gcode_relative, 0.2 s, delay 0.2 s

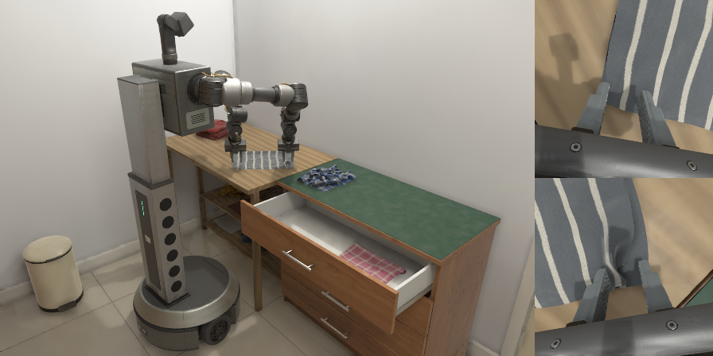R 600 -178 828, 22 22 -95, 72 -70 1, 34. L 402 14 828, 22 22 -95, 72 -69 1, 34. Base. Camera -935 -1616 1670, 63 66 -41, 72 -70 -2

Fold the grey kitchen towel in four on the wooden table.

T1 G91 G1 X0.8 Y-0.6 Z-0.4
T2 G91 G1 X2.9 Y4.6 Z2.1 A-0.8 B0.8 C0.0 S33.8
